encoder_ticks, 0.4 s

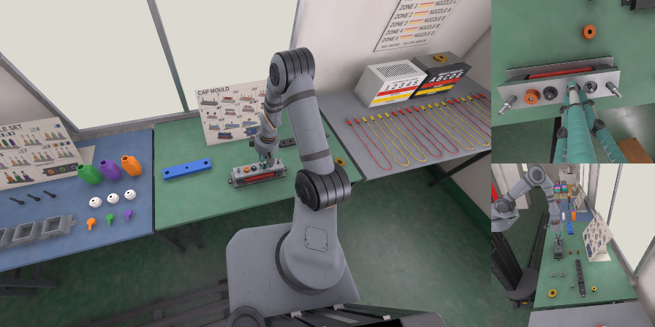R joints 22 -33 48 123 -3 11 -33, 508 5 96, 0 0 -100, 68 -73 0, 17. Torso joints 872. Base. Head -8 57. Camera 9 159 893, 54 -7 -84, -13 -99 0
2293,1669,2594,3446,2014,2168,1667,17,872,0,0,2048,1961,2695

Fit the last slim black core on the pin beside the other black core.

2293,1669,2596,3446,2012,2167,1670,34,872,0,0,2048,1961,2695
